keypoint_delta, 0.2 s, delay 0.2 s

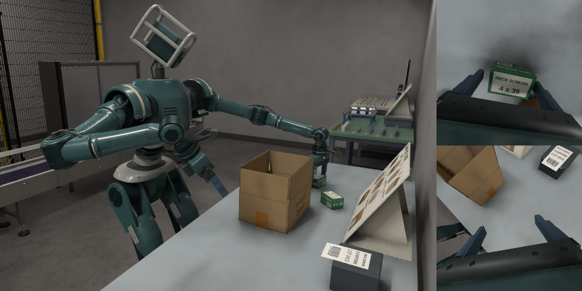R -9 351 873, 53 82 23, 40 0 -92, 104. L 462 543 1428, 0 100 1, -71 1 -70, 104. Base. Camera 577, 0 26 97, 100 0 0

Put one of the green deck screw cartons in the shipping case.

R500500500500500500500500500 L500500500524500524475500476 B500500500
